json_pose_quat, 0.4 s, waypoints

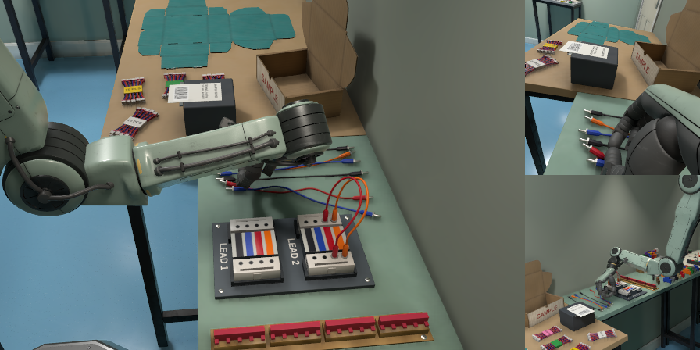R 451 197 33, -40 10 -91, 25 97 0, 0, tips 22 48 129, 25 64 132, 8 52 90, -13 49 80. Base. Camera 416 -525 633, 8 77 -64, 100 -9 1
{"arm": {"position": [0.451, 0.197, 0.033], "rotation": [0.210, -0.122, -0.970, -0.026], "gripper": 0.000, "thumb": [0.022, 0.048, 0.129], "index": [0.025, 0.064, 0.132], "middle": [0.008, 0.052, 0.090], "ring": [-0.013, 0.049, 0.080]}, "base": [0.000, 0.000, 0.000]}

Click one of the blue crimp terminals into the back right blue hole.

{"arm": {"position": [0.460, 0.193, 0.031], "gripper": 0.003, "thumb": [0.022, 0.038, 0.130], "index": [0.024, 0.074, 0.131]}}
